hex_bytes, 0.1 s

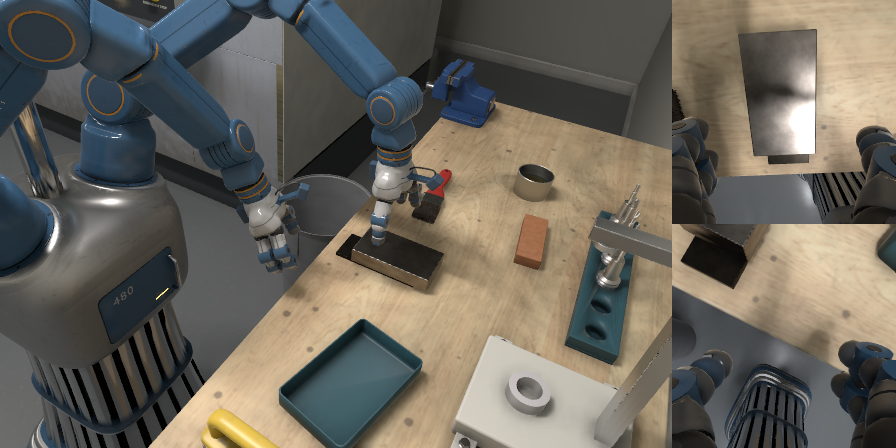R -52 637 711, 45 89 -7, -9 -3 -100, 80, tips 0 -52 116, 15 51 117, -15 51 117. L 145 590 753, 12 99 -7, -49 0 -87, 112, tips 0 68 116, 15 -67 118, -15 -67 118. Camera 1613, 4 64 77, 100 -6 0

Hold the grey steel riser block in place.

87E79E80F79C89F83D4DD800800800800800800800800800800800800800800800060800800800800800800800800800
